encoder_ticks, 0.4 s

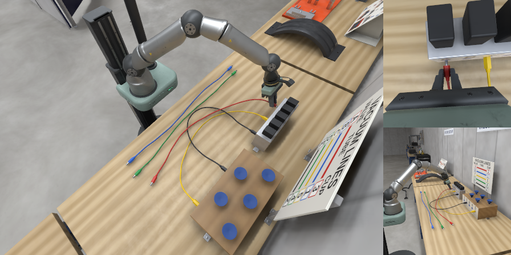R joints -37 50 -12 68 -3 44 33, 684 329 62, 38 0 -93, 0 -100 0, 16. Torso joints 482. Base. Camera 793 -344 822, -37 34 -86, 74 67 -6
1625,2615,1909,2823,2015,2544,2419,16,482,0,0,2048

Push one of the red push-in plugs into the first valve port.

1636,2635,1913,2785,2018,2561,2411,0,482,0,0,2048
